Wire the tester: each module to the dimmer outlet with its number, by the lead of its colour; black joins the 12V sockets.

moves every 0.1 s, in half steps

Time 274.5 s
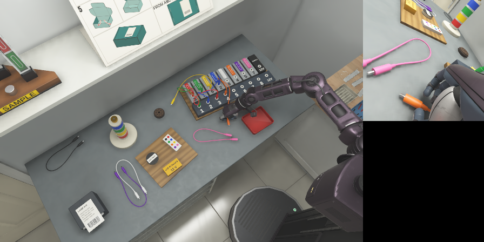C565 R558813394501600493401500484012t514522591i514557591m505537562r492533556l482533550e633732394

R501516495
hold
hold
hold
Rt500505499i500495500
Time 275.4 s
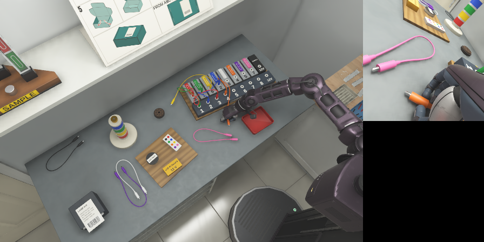C565 R558815394501600493401500484005t515527591i515551592m505537562r492533556l482533550e633733394

Rt500502500i500495500
Rt500499499i500499499
Rt500501498i500498498m500500499r500500499
Rt501504497i501495497m500500497r500500497l500500498
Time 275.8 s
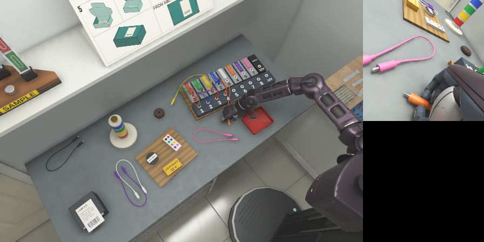C565 R558815394501600493401500484004t514526590i515548591m505537562r492533555l482533550e633733394

Rt501506497i501495497
Rt501506498i501494498m500500497
Rt501506498m500500497r500500498l501500498
R499496498r500500498
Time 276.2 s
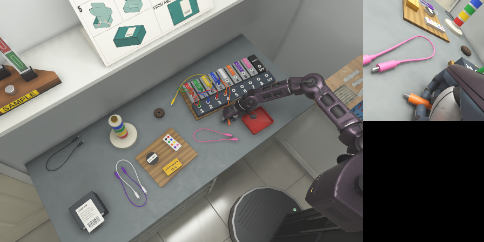C565 R558815394501600493401500484002t515527589i516547591m505537558r492533552l482533547e633733394

R499492498t500507498i501494497m500500497r500500498l501500498
R499486498r500500498l500500498
R501484497
R501486497m500500498r500500498l500500498
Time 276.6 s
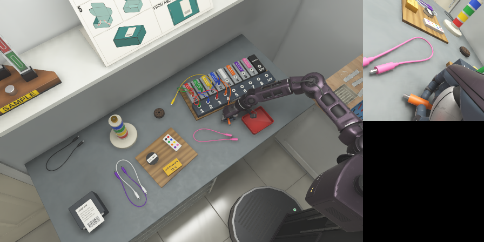C565 R557813394501600493401500484002t514528590i515547591m505537555r492533550l482533545e633732394

Re498488501
R501496497
Rm500501499r500501499l500501499
hold
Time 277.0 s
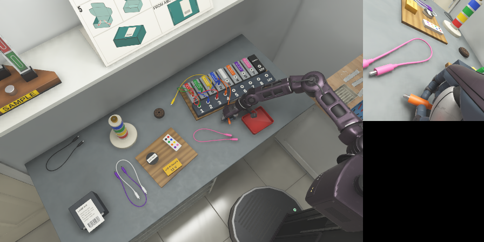C565 R558812394501600493401500484002t514528590i515547591m505537554r492533548l482533543e633730394

R501496497t502509496i502491495l500501500
R502482499t503517491i503485490m500500501r499502500
R501462502503500501500t504524484i505478482
R503428512508500502500
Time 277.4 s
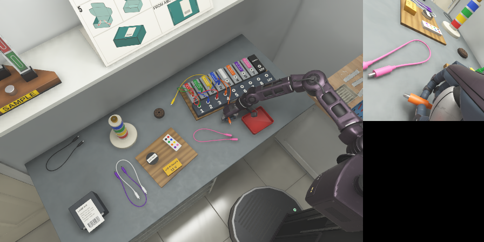C565 R558809394501600493401500484001t514529590i516546591m505538554r491535548l482534543e634728395

R506400522515500503500t505525484i505478482m500500499r500501499
R511386542528500504500l500501499e537418511
R515388561541498506500t505524483e550436510
R518406582551498507500e559464510
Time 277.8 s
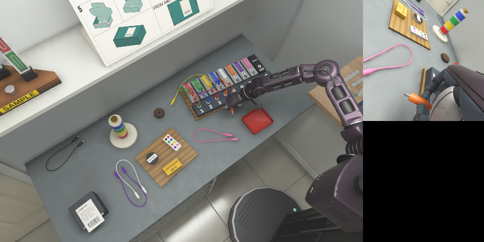C565 R559793400499600506401500484000t514529590i516547592m505538553r492536547l482535543e640714397

R519424593558498508500e556490509
R520444602562498510500e555504507
R521456603564498511500e550514506
R522468605564498511500e540520505
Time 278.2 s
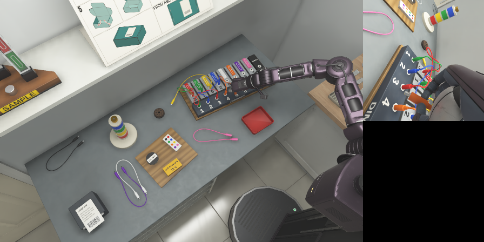C565 R563778422492589545402500483000t515530590i515547592m505537553r492536547l482535543e650713398

R523476602564498511500
R521486603564498511500
R521494603564498511500
R518506598562498510500
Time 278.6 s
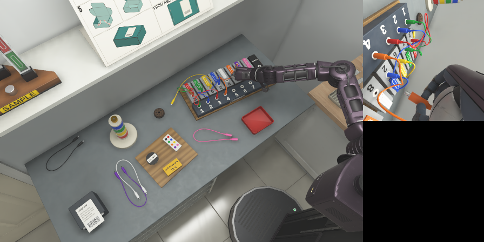C565 R566774440487567573402500482000t515530590i515547592m505537553r492536547l482535543e655721399

R518522587554498510500
R513550562539498507500
R510574536526498505500
R503584512
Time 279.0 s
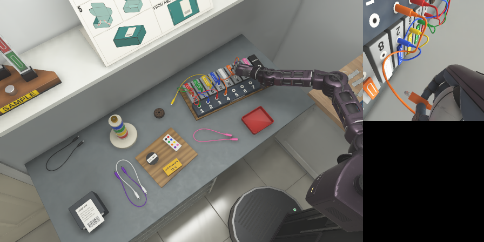C565 R569781457482540590402500481000t515530590i515547592m505537553r492536547l482535543e656737396

R501578502
R501554497
R502532496
R501512495
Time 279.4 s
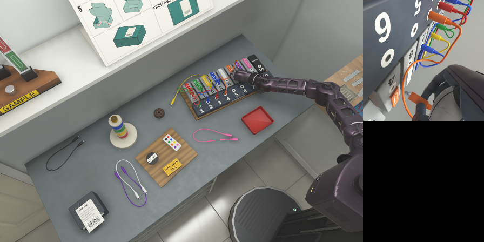C565 R570793458482538591402500481000t515530590i515547592m505537553r492536547l482535543e654748393

R500504496t503523483i506477480
hold
hold
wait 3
R502502499
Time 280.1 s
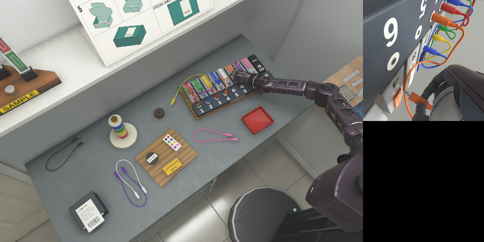C565 R570794458482537591402500480000t515530590i515547592m505537553r492536547l482535543e653749392

R503508501
R504512500
R503514498
R501510497
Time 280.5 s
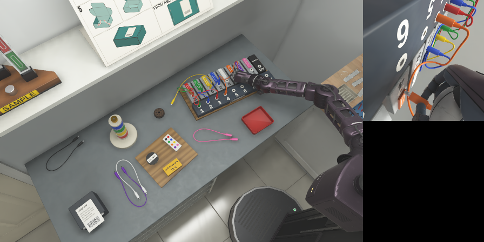C565 R570796458482537591402500480000t515530590i515547592m505537553r492536547l482535543e653751392

R499508498
R497502499
R500504496
hold
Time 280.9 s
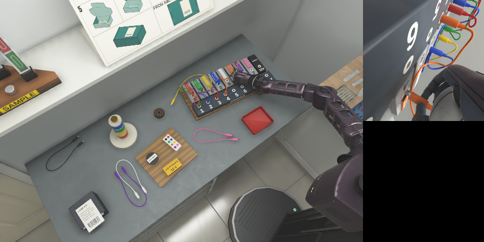C565 R570797458482537591402500480000t515530590i515547592m505537553r492536547l482535543e652752391

hold
hold
hold
R502504496
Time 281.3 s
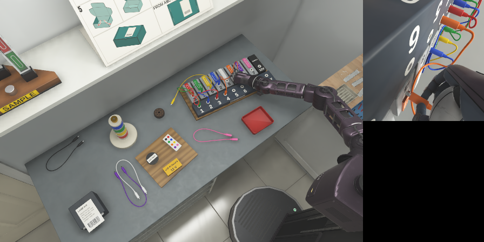C565 R570797458482537591402500480000t515530590i515547592m505537553r492536547l482535543e652752391

R503508494
R503512494
R504516495
R506518499
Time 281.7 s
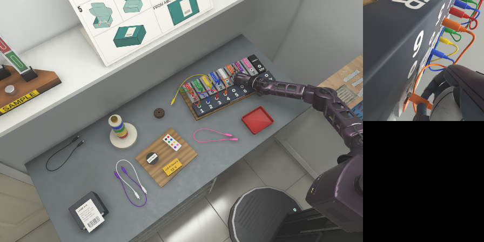C565 R570798457482537591402500481000t514530590i515547592m505537553r492536547l482535543e653754390

R507520500
R507524500t504522485i506476479
R507520500
R509520499
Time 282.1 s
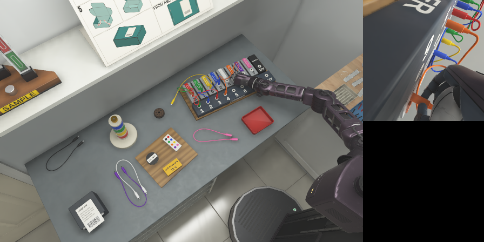C565 R571800457481537591402499480000t513531590i515548592m505537553r492536547l482535543e652756389

R507518500t505522484i506476480
R504512500
R503504501t505517489i505480486
R502500499t502506497i502492496
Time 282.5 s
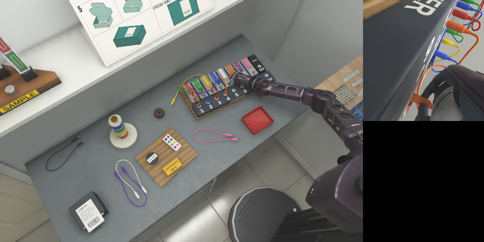C565 R571800457482537591402499481000t513531589i515548592m505537553r492536547l482535543e652756389

R502494499t500499500i500501500
R502494499t499497500i499503500
R500492500t499495500i499504500
R500486500t500491500i499507499m500499504r500498502l500499503
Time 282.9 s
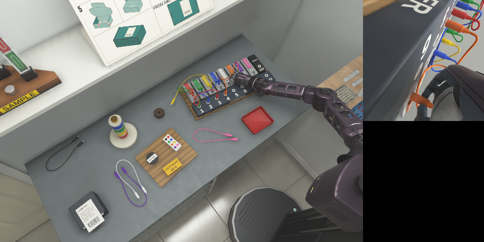C565 R571799457482538591402500481005t512528590i515552592m505537553r492536547l482535543e653754390

R497478499t501494501i499507499m500499506r500499502
R496472498i500503499m500499506r500498505l501498505
R496470498t501500501m500500505r500500504l500499502
R501478497m500500504r500500503l500500501
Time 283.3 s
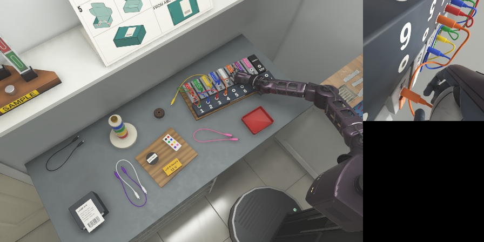C565 R570795458482537591402500481013t513522591i514558591m505536560r492534552l482533547e654750392

Ri500499500r500500502l500500501
hold
Rr500500502
Rl500500501
R501492490l500500501
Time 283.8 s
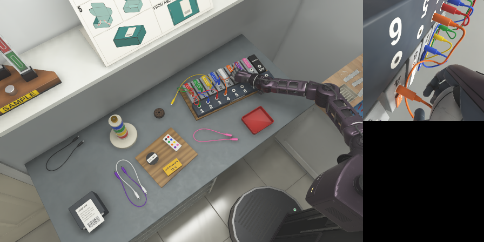C565 R570794458482537591402500480012t514522591i514557591m505536562r492534554l482533548e654749392

R503482477r500499501e517478509
R508464465l501500501e528462516
R508448458
R508438465
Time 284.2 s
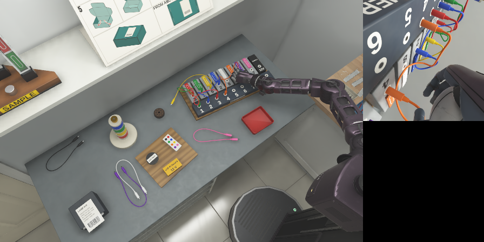C565 R571788453482537591402500481012t514522591i514557591m505536562r492533555l482533549e658744395

R504438479
R506428494497502499500
R513406502493506500500
R535398508485518497500
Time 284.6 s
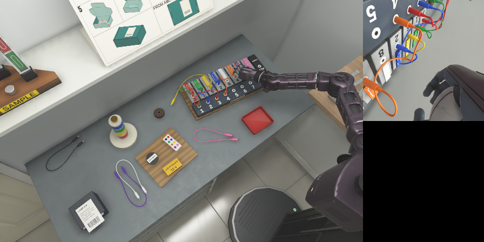C565 R573775451483539591402500482012t514522591i514557591m505536562r492533556l482533550e663734397

R563416512473530497500
R588448516460540498500
R600472520454546501500
R606484524451550503500
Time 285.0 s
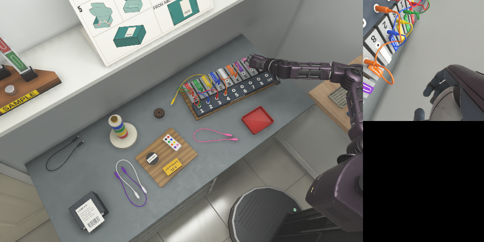C565 R588764454503558581400499505012t514522591i514557591m505536562r492533556l482533550e671722397

R607492525451552508500
R607496525451552512500e543480491
R605500525455550515500e542486489
R591502521461542513500e536490490
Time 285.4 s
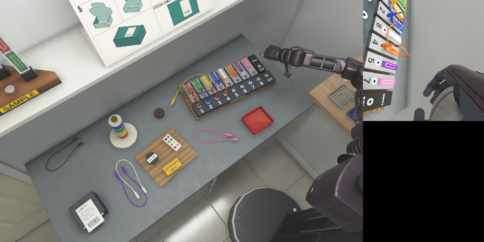C565 R608764458521580555407499537012t514522591i514557591m505536562r492533556l482533550e679719395

R566506515472530512500e526498494
R537504508483518507500
R515502503
hold
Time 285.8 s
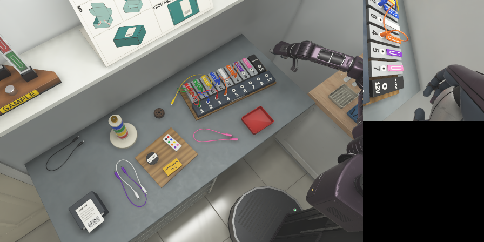C565 R618765460524588540414500550012t514522591i514557591m505536562r492533556l482533550e683718394

R499498498
hold
hold
B502500506
B505501516
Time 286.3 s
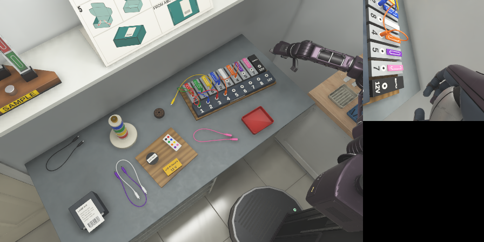C565 R617765460524588541413500550012t514522591i514557591m505536562r492533556l482533550e682718394

B509502529
B513503541
B516504551
B519505561
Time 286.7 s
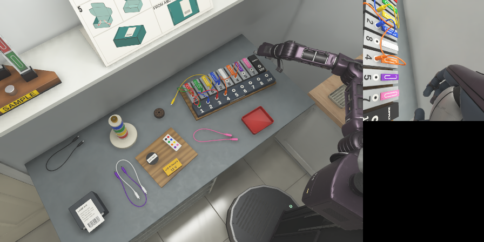C565 R598765459520588543409500542012t514522591i514557591m505536562r492533556l482533550e665718400

B521506568
B523507574
B525507579
B526507583
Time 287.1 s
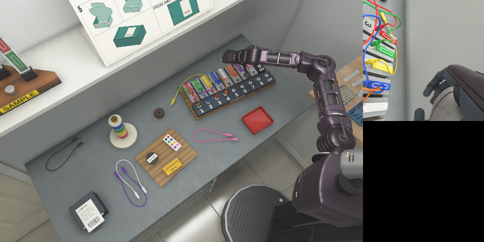C565 R549765448510588546402500521012t514522591i514557591m505536562r492533556l482533550e631718405

B526507583
B525508582
B524507578
B523506574
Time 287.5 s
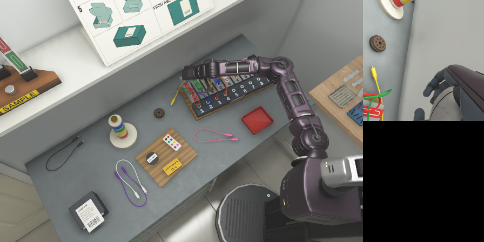C565 R507765428500588547400500500012t514522591i514557591m505536562r492533556l482533550e592718402

B521506567
B518505559
B515504550
B512503539
